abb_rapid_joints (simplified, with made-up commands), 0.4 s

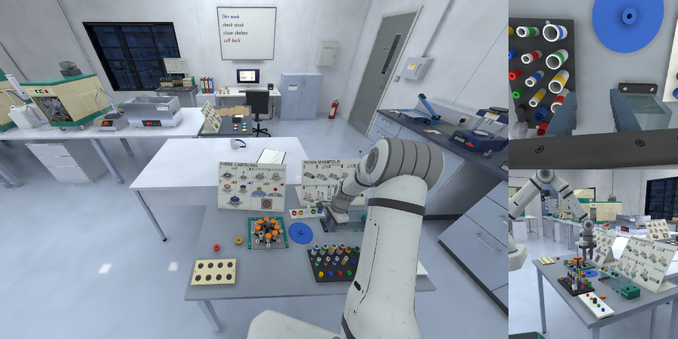R joints 4 40 107 1 34 -120, 578 -37 156, -1 1 -100, 91 42 0, 40. Torso joints 592. Base. Camera 8 174 858, 77 22 -60, 28 -96 0
MoveAbsJ [4.3,39.6,106.6,0.7,34.3,-119.6], v10, fine, tool0;
g_MoveTo 39.7;
Set_torso [591.7];
Set_base [0.0,0.0,0.0];

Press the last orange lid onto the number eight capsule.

MoveAbsJ [14.0,45.3,99.0,-0.1,36.0,-111.2], v300, fine, tool0;
